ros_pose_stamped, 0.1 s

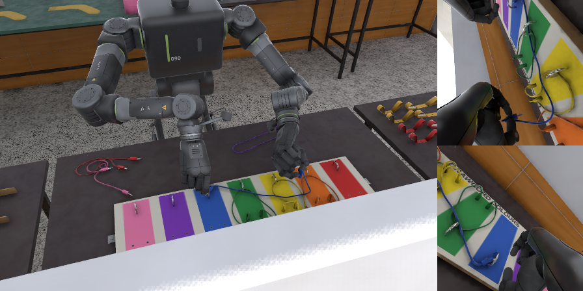R 624 -76 60, 0 -9 -100, 100 0 0, 11, tips 17 28 106, 17 66 108, 7 43 74, -10 40 66, -22 39 59. L 706 181 110, 79 36 -50, -42 91 0, 1, tips 18 -34 106, 19 -55 108, 6 -45 63, -10 -43 56, -22 -42 51. Base. Camera 1253 -184 748, -74 19 -65, 26 96 -1
right_pose: {position: {x: 0.6241, y: -0.0762, z: 0.0599}, orientation: {x: 0.707, y: 0.706, z: -0.033, w: 0.034}}
right_gripper: {position: 0.0114}
right_thumb: {thumb_x: 0.0173, thumb_y: 0.0280, thumb_z: 0.1062}
right_index: {index_x: 0.0175, index_y: 0.0659, index_z: 0.1079}
right_middle: {middle_x: 0.0066, middle_y: 0.0430, middle_z: 0.0742}
right_ring: {ring_x: -0.0098, ring_y: 0.0404, ring_z: 0.0656}
right_little: {little_x: -0.0215, little_y: 0.0394, little_z: 0.0593}
left_pose: {position: {x: 0.7058, y: 0.1814, z: 0.1097}, orientation: {x: -0.186, y: 0.846, z: 0.107, w: 0.488}}
left_gripper: {position: 0.0009}
left_thumb: {thumb_x: 0.0176, thumb_y: -0.0343, thumb_z: 0.1064}
left_index: {index_x: 0.0185, index_y: -0.0553, index_z: 0.1084}
left_middle: {middle_x: 0.0063, middle_y: -0.0450, middle_z: 0.0628}
left_ring: {ring_x: -0.0103, ring_y: -0.0429, ring_z: 0.0561}
left_little: {little_x: -0.0220, little_y: -0.0419, little_z: 0.0505}
base: {forward: 0.0000, left: 0.0000, turn_left: 0.000}

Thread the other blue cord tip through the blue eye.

right_pose: {position: {x: 0.6236, y: -0.0842, z: 0.0585}, orientation: {x: 0.708, y: 0.706, z: 0.023, w: -0.022}}
right_gripper: {position: 0.0127}
right_thumb: {thumb_x: 0.0173, thumb_y: 0.0271, thumb_z: 0.1062}
right_middle: {middle_x: 0.0066, middle_y: 0.0431, middle_z: 0.0743}
right_ring: {ring_x: -0.0099, ring_y: 0.0404, ring_z: 0.0658}
right_little: {little_x: -0.0214, little_y: 0.0393, little_z: 0.0595}
left_pose: {position: {x: 0.7056, y: 0.1768, z: 0.1091}, orientation: {x: -0.187, y: 0.846, z: 0.107, w: 0.489}}
left_gripper: {position: 0.0006}
left_thumb: {thumb_x: 0.0182, thumb_y: -0.0413, thumb_z: 0.1027}
left_index: {index_x: 0.0194, index_y: -0.0486, index_z: 0.1041}
left_middle: {middle_x: 0.0063, middle_y: -0.0447, middle_z: 0.0630}
left_ring: {ring_x: -0.0104, ring_y: -0.0431, ring_z: 0.0560}
left_little: {little_x: -0.0215, little_y: -0.0415, little_z: 0.0508}
